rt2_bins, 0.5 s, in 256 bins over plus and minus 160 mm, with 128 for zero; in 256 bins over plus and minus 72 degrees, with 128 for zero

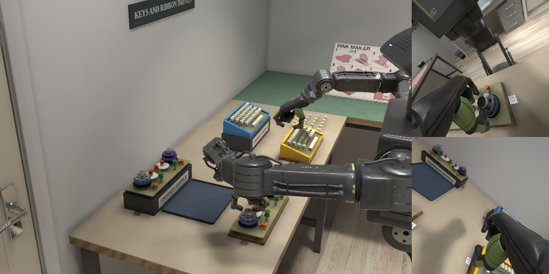R 434 -399 1000, 1 -1 -100, 100 1 1, 18, tips 17 24 107, 17 71 108, 6 44 74, -10 40 66, -22 39 59. L 436 29 891, 0 -1 -100, 96 29 0, 22, tips 17 -21 106, 17 -72 108, 6 -43 74, -10 -40 65, -21 -40 59. Base. Camera 66 1184 1687, 37 -83 -41, -91 -41 0

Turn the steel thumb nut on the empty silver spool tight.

0 128 128 128 128 128 128 205 128 128 128 128 128 128 128 128 128 128 128 128 128 128 128 129 130 127 130 129 227 197 128 128 128 128 128 128 128 128 128 128 128 128 128 128 128 128 128 128
